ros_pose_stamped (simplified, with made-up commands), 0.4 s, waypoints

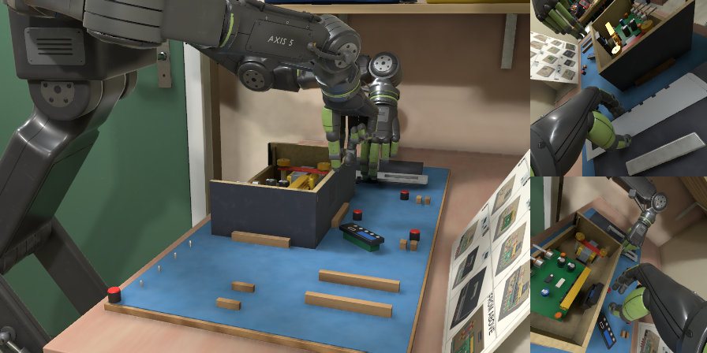R 502 -139 136, 0 0 -100, 26 96 0, 24, tips 15 28 124, 24 66 126, 7 66 125, -10 40 66, -21 39 60. L 559 130 41, 1 6 -100, 11 99 6, 39, tips 14 -11 125, 24 -65 125, 6 -65 125, -10 -41 56, -22 -41 51. Base. Camera 532 -1081 390, -16 94 -29, 99 16 -1
right_pose: {position: {x: 0.5022, y: -0.1390, z: 0.1360}, orientation: {x: 0.133, y: 0.991, z: 0.001, w: 0.001}}
right_gripper: {position: 0.0236}
right_thumb: {thumb_x: 0.0147, thumb_y: 0.0276, thumb_z: 0.1244}
right_index: {index_x: 0.0241, index_y: 0.0663, index_z: 0.1258}
right_middle: {middle_x: 0.0066, middle_y: 0.0660, middle_z: 0.1249}
right_ring: {ring_x: -0.0102, ring_y: 0.0399, ring_z: 0.0660}
right_little: {little_x: -0.0215, little_y: 0.0393, little_z: 0.0595}
left_pose: {position: {x: 0.5594, y: 0.1303, z: 0.0405}, orientation: {x: 0.056, y: 0.998, z: 0.030, w: 0.003}}
left_gripper: {position: 0.0391}
left_thumb: {thumb_x: 0.0144, thumb_y: -0.0112, thumb_z: 0.1246}
left_index: {index_x: 0.0237, index_y: -0.0651, index_z: 0.1254}
left_middle: {middle_x: 0.0064, middle_y: -0.0655, middle_z: 0.1248}
left_ring: {ring_x: -0.0102, ring_y: -0.0414, ring_z: 0.0565}
left_little: {little_x: -0.0218, little_y: -0.0411, little_z: 0.0514}
base: {forward: 0.0000, left: 0.0000, turn_left: 0.000}

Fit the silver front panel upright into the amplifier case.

right_pose: {position: {x: 0.5022, y: -0.1388, z: 0.1360}, orientation: {x: 0.133, y: 0.991, z: 0.001, w: 0.001}}
right_gripper: {position: 0.0240}
right_thumb: {thumb_x: 0.0149, thumb_y: 0.0279, thumb_z: 0.1244}
right_index: {index_x: 0.0240, index_y: 0.0664, index_z: 0.1259}
right_middle: {middle_x: 0.0066, middle_y: 0.0661, middle_z: 0.1249}
right_ring: {ring_x: -0.0098, ring_y: 0.0400, ring_z: 0.0655}
right_little: {little_x: -0.0212, little_y: 0.0393, little_z: 0.0595}
left_pose: {position: {x: 0.5602, y: 0.1375, z: 0.0395}, orientation: {x: 0.060, y: 0.998, z: 0.026, w: 0.004}}
left_gripper: {position: 0.0553}
left_thumb: {thumb_x: 0.0145, thumb_y: -0.0111, thumb_z: 0.1244}
left_index: {index_x: 0.0236, index_y: -0.0812, index_z: 0.1251}
left_middle: {middle_x: 0.0065, middle_y: -0.0817, middle_z: 0.1248}
left_ring: {ring_x: -0.0102, ring_y: -0.0404, ring_z: 0.0625}
left_little: {little_x: -0.0210, little_y: -0.0392, little_z: 0.0582}
base: {forward: -0.0001, left: 0.0000, turn_left: 0.000}
